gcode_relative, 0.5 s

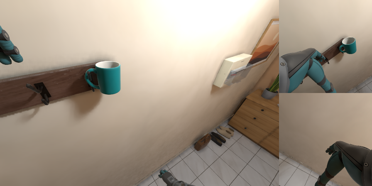R 354 -291 203, 0 0 -100, 100 0 0, 96, tips 15 -12 123, 21 106 124, 4 106 125, -13 107 122. L 454 72 1053, 0 0 -100, -100 0 0, 96, tips 15 12 123, 21 -106 124, 4 -106 125, -13 -107 122. Base. Camera 237 -40 1115, 71 -37 -59, -46 -89 0

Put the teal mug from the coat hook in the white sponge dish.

M100 (base) 4.9 -118.8 -13.2
